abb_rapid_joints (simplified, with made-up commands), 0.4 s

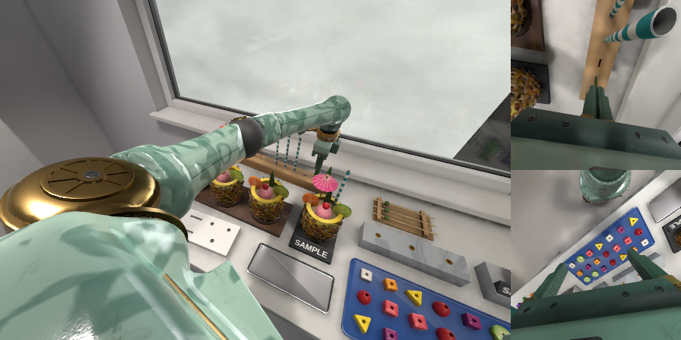R joints 108 45 -94 124 -114 108 -136, 375 -165 251, 0 1 -100, 0 100 1, 110. L joints 75 31 -61 49 101 -110 -19, 613 339 107, 1 0 -100, 93 37 1, 2. Torso joints 366. Base. Head 52 42. Camera 108 65 569, 46 58 -68, 78 -62 0
T_ROB_R: MoveAbsJ [108.4,45.4,-93.6,124.4,-114.1,108.1,-135.9], v10, fine, tool0;
T_ROB_R: g_MoveTo 110.0;
T_ROB_L: MoveAbsJ [75.3,30.9,-61.4,48.9,101.2,-110.5,-19.3], v10, fine, tool0;
T_ROB_L: g_MoveTo 2.2;
Set_torso [365.8];
Set_base [0.0,0.0,0.0];
Set_head [51.6,42.4];

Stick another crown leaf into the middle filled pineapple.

T_ROB_L: MoveAbsJ [78.7,32.7,-61.0,52.9,106.4,-117.8,-13.5], v150, fine, tool0;
T_ROB_L: g_MoveTo 0.2;
Set_base [0.1,0.1,0.0];
Set_head [51.5,42.5];
